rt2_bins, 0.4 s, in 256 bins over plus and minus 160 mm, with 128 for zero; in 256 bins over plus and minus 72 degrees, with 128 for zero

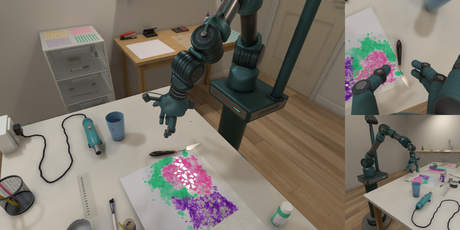R 601 202 154, 21 -16 -96, -35 -93 8, 42, tips 0 -34 145, 35 103 129, 12 26 147, -12 26 147, -35 103 129. Camera 860 699 667, -39 -67 -63, -87 49 2

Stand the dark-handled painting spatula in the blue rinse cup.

0 135 128 93 128 128 128 181 128 131 128 128 128 127 128 129 128 128 129 128 128 128 127
